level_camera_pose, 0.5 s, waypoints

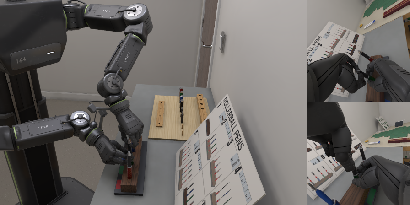R -67 543 653, 83 53 17, 20 0 -98, 8, tips 12 29 105, 20 49 105, 5 49 105, -8 36 47, -18 35 43. L -64 500 654, 7 100 6, -66 0 76, 1, tips 17 -30 90, 15 -49 92, 5 -38 53, -9 -36 47, -18 -35 43. Base. Camera 616, 1 46 89, 100 -2 0
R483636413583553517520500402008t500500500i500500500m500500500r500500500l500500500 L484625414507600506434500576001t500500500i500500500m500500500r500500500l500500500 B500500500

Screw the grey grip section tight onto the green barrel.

R483636413583553517520500402000t500517494i499492497m499491496 L484625414507600507430500571000t499485491i504518488l500501501
